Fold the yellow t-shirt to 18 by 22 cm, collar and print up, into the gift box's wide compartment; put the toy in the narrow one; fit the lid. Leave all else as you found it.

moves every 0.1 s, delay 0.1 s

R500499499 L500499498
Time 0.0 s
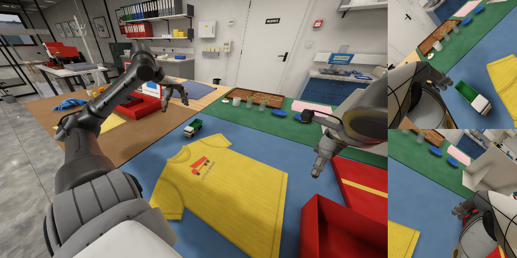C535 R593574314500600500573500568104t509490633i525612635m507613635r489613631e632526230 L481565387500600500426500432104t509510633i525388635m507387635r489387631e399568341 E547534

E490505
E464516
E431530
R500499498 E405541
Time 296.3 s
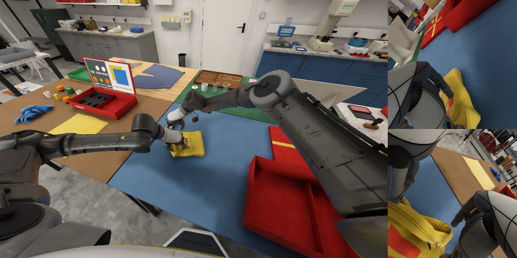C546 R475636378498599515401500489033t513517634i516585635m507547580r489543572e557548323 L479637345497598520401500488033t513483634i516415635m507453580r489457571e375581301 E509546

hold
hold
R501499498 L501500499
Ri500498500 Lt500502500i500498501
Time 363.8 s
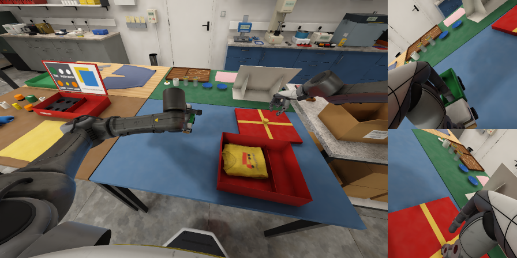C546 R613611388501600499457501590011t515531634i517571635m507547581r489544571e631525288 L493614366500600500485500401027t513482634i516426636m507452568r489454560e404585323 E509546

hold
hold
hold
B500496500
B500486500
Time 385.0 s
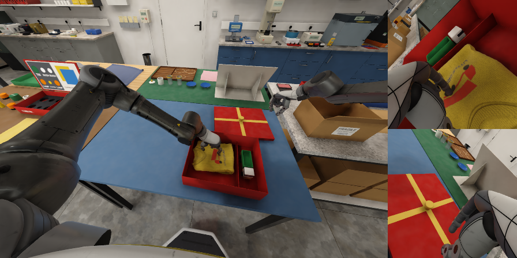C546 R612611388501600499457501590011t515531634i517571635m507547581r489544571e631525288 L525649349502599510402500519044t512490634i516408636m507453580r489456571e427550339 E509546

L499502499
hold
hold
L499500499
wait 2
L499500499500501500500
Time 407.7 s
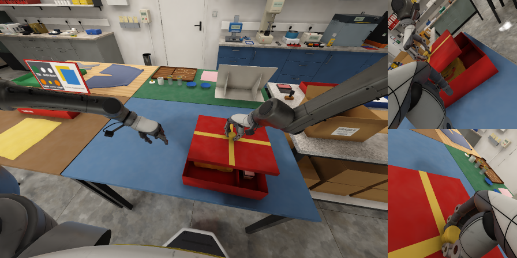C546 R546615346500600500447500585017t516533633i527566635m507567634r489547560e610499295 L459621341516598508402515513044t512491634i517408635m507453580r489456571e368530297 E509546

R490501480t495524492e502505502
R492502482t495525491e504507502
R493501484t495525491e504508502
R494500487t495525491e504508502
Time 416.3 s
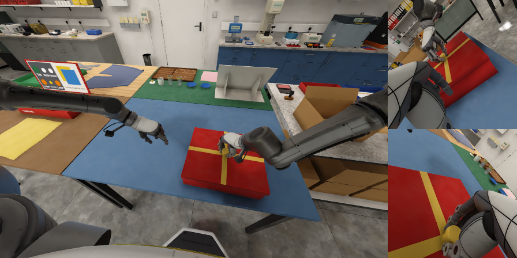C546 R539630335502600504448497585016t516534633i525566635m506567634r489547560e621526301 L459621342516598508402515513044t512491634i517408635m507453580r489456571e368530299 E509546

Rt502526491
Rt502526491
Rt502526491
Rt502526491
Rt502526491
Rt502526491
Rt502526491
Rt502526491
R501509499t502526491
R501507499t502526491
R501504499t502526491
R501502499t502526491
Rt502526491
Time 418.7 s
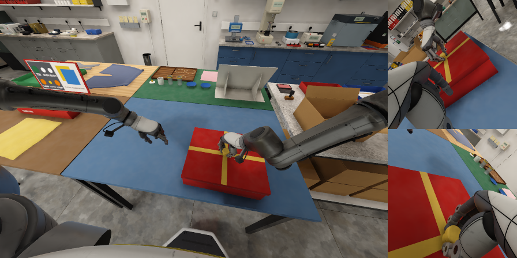C546 R539629334502600504448497585017t516534633i525566635m506567634r489547560e621526299 L459621341516598508402515513044t512491634i517408635m507453580r489456571e368530297 E509546

Rt502526490
Rt502526490
R501500499500500500500t501517495i499491497m500493497
Rt500504499i500498499m500498499
Rt500499500i500501500m500501500
hold
Rt500499500i499500500
Ri499501500m500501500
Rt499496500i500503500m500504500
Rt499491500i500510500m500509500r500498504
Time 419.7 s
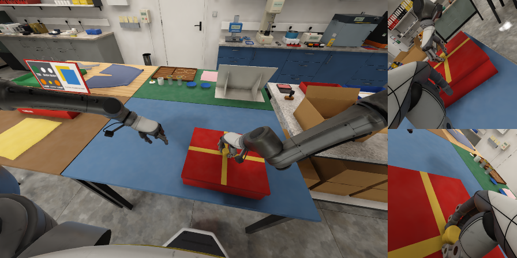C546 R540630334502600504448497585021t516532633i525569635m506569634r489547560e621526299 L459621341516598508402515513044t512491634i517408635m507453580r489456571e368530297 E509546

Rt498486501i500514500m501512501r500497507
Rt497482500i500513500m501512500r500497507
Rt497480500i500511500m501511501r500499506
Rt497480499i500510500m500511500r500500504
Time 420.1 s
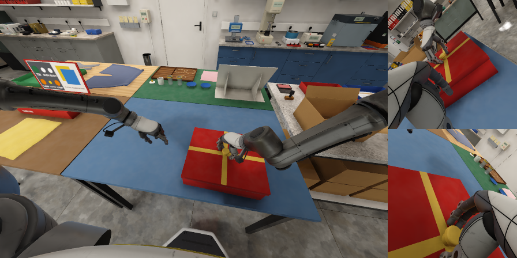C546 R540630334502600504448497585056t512513633i526585635m507585635r489544568e621526299 L459621341516598508402515513044t512491634i517408635m507453580r489456571e368530297 E509546

Rt497483498i500508500m500509500r500500503
Rt498489499i500505500
Rt500502501
Rt501509502
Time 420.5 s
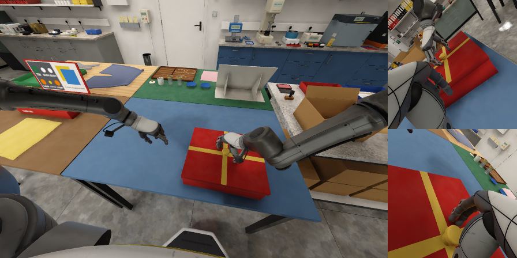C546 R540630334502600504448497585080t510497632i526593635m507593635r489544571e621526299 L459621341516598508402515513044t512491634i517408635m507453580r489456571e368530297 E509546

Rt502510501
R500501499t501508500
R500502499500501500500t501506500
Rt501506500
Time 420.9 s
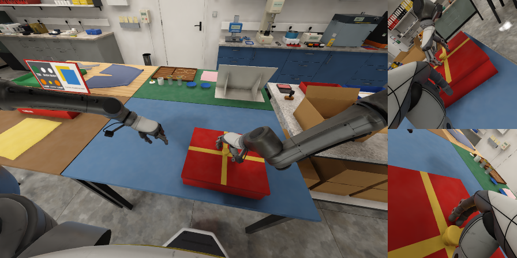C546 R540630334502600504448498586072t511505633i526593635m507594635r489544571e621526300 L459621341516598508402515513044t512491634i517408635m507453580r489456571e368530298 E509546

R501501499
Rt501506501
R500500499t501506501
Rt501506501
R500500499
R500497499t501505500
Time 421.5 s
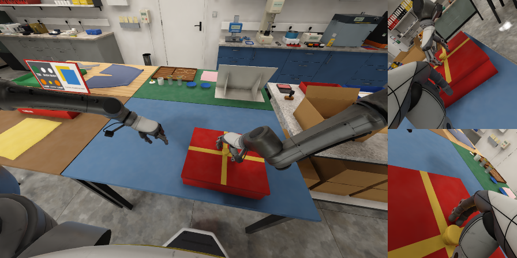C546 R540630334502600503448498586070t512508634i526593635m507594635r489544571e621525300 L459621341516598508402515513044t512491634i517408635m507453580r489456571e368530298 E509546

R501493500
R501488499t500499500
R501482498t499497500
R502478497t499496500
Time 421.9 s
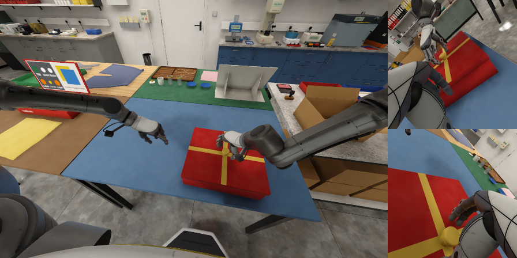C546 R540627334502600504449498586065t512512634i526593635m507594635r489544571e621523298 L459621341516598508402515513044t512491634i517408635m507453580r489456571e368530297 E509546

R504475495e500476489
R508472493e504473483
R512471490e508473478
R516471486e512474472
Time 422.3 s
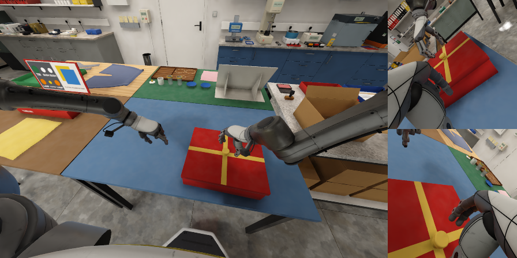C546 R542616332502600504449497586069t512508634i526593635m507594635r489544571e623513293 L459621341516598508402515513044t512491634i517408635m507453580r489456571e368530297 E509546

R520472483e509469468
R521476483e499460470
R514486489e494470482
R505496495e495487495
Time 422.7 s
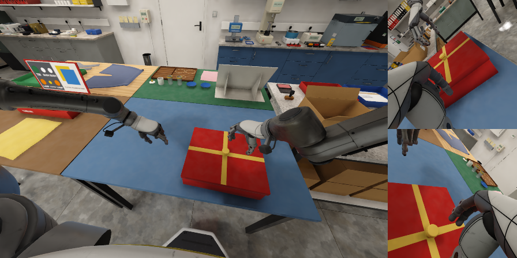C546 R549604326501600505449497586069t512508634i526593635m507594635r489544571e627499279 L459620341516598508402515513044t512491634i517408635m507453580r489456571e368530297 E509546

R501500499e496496502
Re497498502
hold
hold
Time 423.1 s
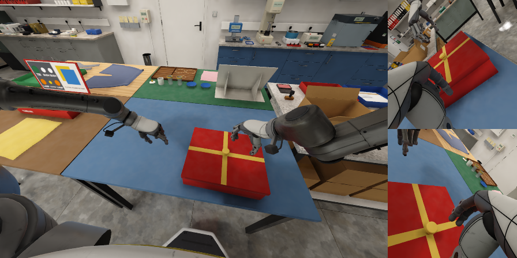C546 R551603325502600504449497586069t512508634i526593635m507594635r489544571e626496277 L459621341516598508402515513044t512491634i517408635m507453580r489456571e368530297 E509546

hold
hold
R500497499e500498502 L501496499e501498502
R501490499e500491502 L501490499e501491502
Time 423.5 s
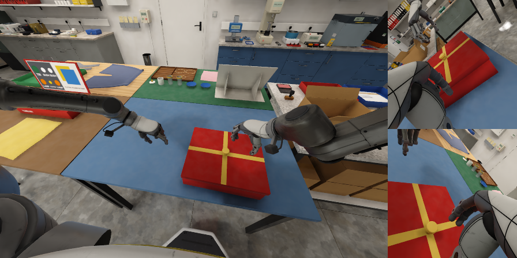C546 R550603325502600504449497586069t512508634i526593635m507594635r489544571e626496278 L459620341516598508402515513044t512491634i517408635m507453580r489456571e368530298 E509546

R501482499e500483501 L500482499e501483502
R500476499e499477499 L500475498e501479501
R500475498e498476498 L500474498e500480500
R500477498e499478499 L501477499e501481501
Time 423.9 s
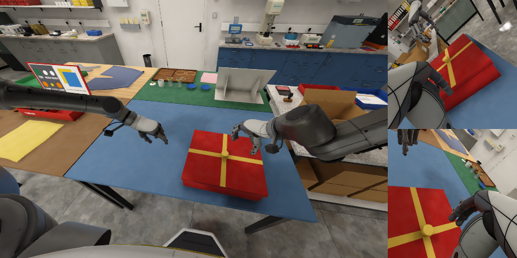C546 R550602325502600504449498586069t512508634i526593635m507594635r489544571e625495277 L459619341516598508402515513044t512491634i517408635m507453580r489456571e368529297 E509546

R500480499e500481501 L501480499e501482503
R501481500e500482502 L501481499e501482503
R501482500e500482503 L500482499e501482503
R500486499e500486506 L500486499e502484504
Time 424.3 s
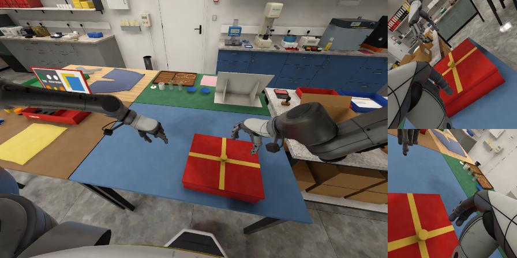C546 R551602325502600504449498586069t512508634i526593635m507594635r489544571e625495276 L459619341516598508402515513044t512491634i517408635m507453580r489456571e368529297 E509546

R500493498e500493505 L501493498e502491504
L501498499
hold
hold
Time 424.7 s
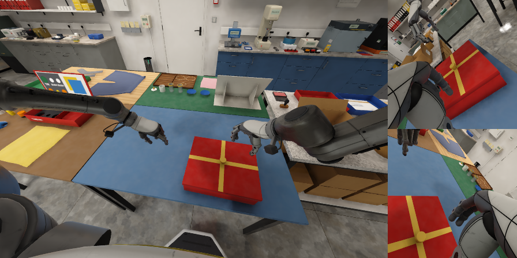C546 R550603325502600504449498586069t512508634i526593635m507594635r489544571e625496278 L459621341516598508402515513044t512491634i517408635m507453580r489456571e368530298 E509546

hold
hold
hold
hold
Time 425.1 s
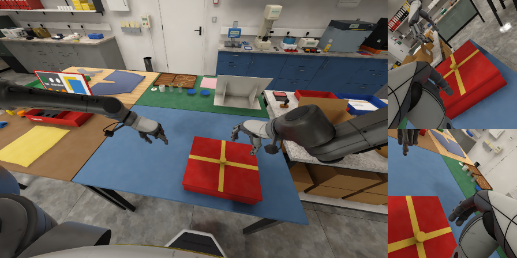C546 R550603325502600504449498586069t512508634i526593635m507594635r489544571e626496278 L459620341516598508402515513044t512491634i517408635m507453580r489456571e368529297 E509546

hold
hold
hold
hold
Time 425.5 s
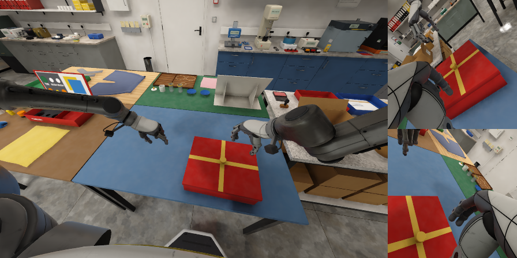C546 R550603325502600504449498586069t512508634i526593635m507594635r489544571e625496278 L459620341516598508402515513044t512491634i517408635m507453580r489456571e368529297 E509546

done
